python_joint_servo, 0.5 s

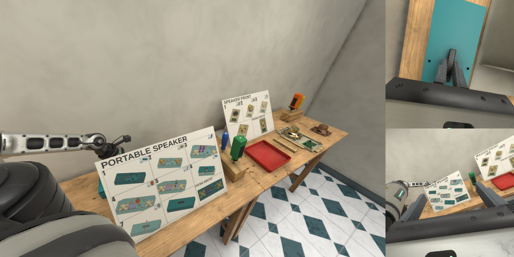R joints -25 40 59 139 -44 73 -26, 264 -243 404, 42 91 -7, 87 -42 -25, 110. L joints 84 109 -118 103 -76 38 -46, 277 509 66, 35 -19 -92, -46 -89 0, 13. Torso joints 467. Base. Head 34 34. Camera 113 50 559, 68 47 -56, 57 -83 0
right.servo_j([-0.437, 0.698, 1.030, 2.420, -0.776, 1.276, -0.448])
right.gripper.move(0.110)
left.servo_j([1.457, 1.904, -2.067, 1.800, -1.326, 0.655, -0.809])
left.gripper.move(0.013)
torso.move(0.467)
base.move(0.000, 0.000, 0.000)
head.move(0.601, 0.600)

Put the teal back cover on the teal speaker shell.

left.servo_j([1.460, 1.896, -2.085, 1.790, -1.310, 0.638, -0.827])
left.gripper.move(0.025)
head.move(0.603, 0.601)
